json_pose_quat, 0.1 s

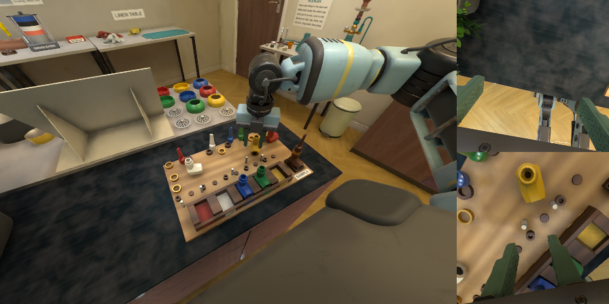R 488 -275 121, -1 0 -100, -64 -77 0, 36. L 438 272 262, 0 0 -100, 0 -100 0, 110. Base. Head -29 48. Camera 223 -38 462, 59 -32 -74, -48 -88 0
{"right": {"position": [0.488, -0.275, 0.121], "rotation": [0.001, 0.940, -0.340, -0.003], "gripper": 0.036}, "left": {"position": [0.438, 0.272, 0.262], "rotation": [0.001, 1.000, 0.000, 0.001], "gripper": 0.110}, "base": [0.000, 0.000, 0.000], "head": [-0.504, 0.837]}

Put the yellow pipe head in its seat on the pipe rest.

{"right": {"position": [0.521, -0.311, 0.107], "rotation": [0.002, 0.940, -0.340, 0.000]}, "left": {"position": [0.438, 0.272, 0.261], "rotation": [0.000, 1.000, 0.000, 0.000]}}
